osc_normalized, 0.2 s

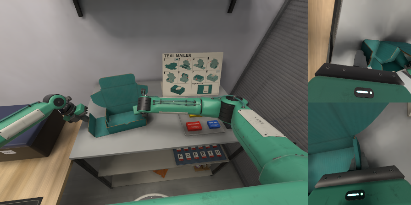R 642 17 24, 54 10 -84, 18 -98 0, 9. L 588 323 34, 8 -42 -91, 18 -89 42, 0. Base. Head -6 46. Camera 129 -8 626, 69 -7 -72, -10 -100 0

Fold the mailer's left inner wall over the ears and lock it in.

[0.005, 0.000, -0.005, 0.000, 0.000, 0.000, 0.88, 0.010, -0.041, 0.088, -0.029, -0.112, 0.053, 1.00, 0.000, -0.002, -0.002, 0.000, 0.000]
